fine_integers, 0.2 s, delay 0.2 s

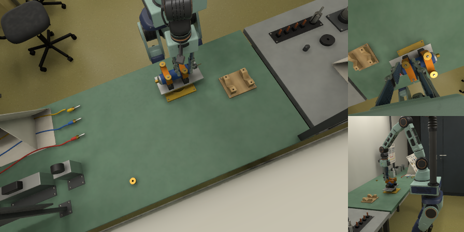R 410 -79 146, 0 0 -100, -15 -99 0, 36. Base. Camera 832 -214 789, -37 4 -93, 36 93 -11
40988,-7853,14632,31321,-2429,16,3597,0,0,0

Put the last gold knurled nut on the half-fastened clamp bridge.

40992,-7791,15429,31323,-2405,8,3605,-9,-7,1
